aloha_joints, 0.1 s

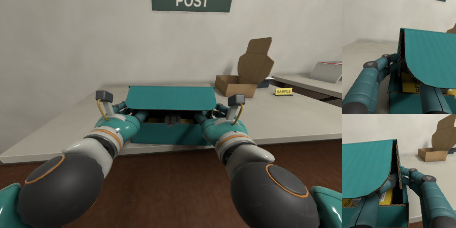R joints 24 29 -53 115 -54 -67 171, 496 -111 903, 100 -2 -5, -2 -100 -3, 0, tips 0 -5 145, 12 10 146, -12 11 146. L joints 16 23 -41 115 -53 -50 162, 506 107 907, 100 -6 -5, -6 -100 4, 0, tips 0 7 145, 12 -8 147, -12 -8 147. Torso joints 480. Base. Head 0 30. Camera 198 0 1060, 87 0 -50, 0 -100 0
[0.279, 0.400, -0.708, 2.002, -0.917, -0.876, 2.834, 0.00, 0.000, 0.007, 0.145, 0.012, -0.008, 0.147, -0.012, -0.008, 0.147, 0.418, 0.514, -0.919, 2.010, -0.936, -1.164, 2.990, 0.00, 0.000, -0.005, 0.145, 0.012, 0.010, 0.146, -0.012, 0.011, 0.146, 0.480, 0.000, 0.000, 0.000, -0.001, 0.525]

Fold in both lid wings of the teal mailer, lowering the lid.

[0.282, 0.399, -0.709, 1.998, -0.915, -0.876, 2.831, 0.00, 0.000, -0.003, 0.140, 0.012, 0.000, 0.143, -0.012, 0.002, 0.142, 0.418, 0.514, -0.919, 2.010, -0.935, -1.163, 2.989, 0.01, 0.000, -0.007, 0.145, 0.012, 0.013, 0.146, -0.012, 0.014, 0.146, 0.480, 0.000, 0.000, 0.000, -0.002, 0.525]
